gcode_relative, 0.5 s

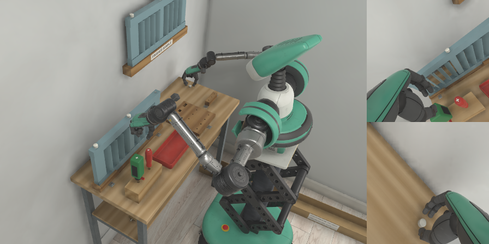R 600 -273 24, 0 0 -100, 97 25 0, 28, tips 15 25 124, 24 68 125, 6 69 125, -9 40 66, -21 39 59. L 405 479 318, -1 0 -100, -100 0 1, 24, tips 16 -27 124, 24 -66 126, 7 -66 125, -10 -40 66, -22 -39 60. Base. Camera -174 1272 1291, 34 -65 -68, -86 -50 6

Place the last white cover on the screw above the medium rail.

T1 G91 G1 X-0.1 Y-0.4 Z-10.6 A0.0 B0.0 C0.0 S27.9
T2 G91 G1 X0.0 Y0.0 Z0.0 A0.0 B0.0 C0.0 S24.5
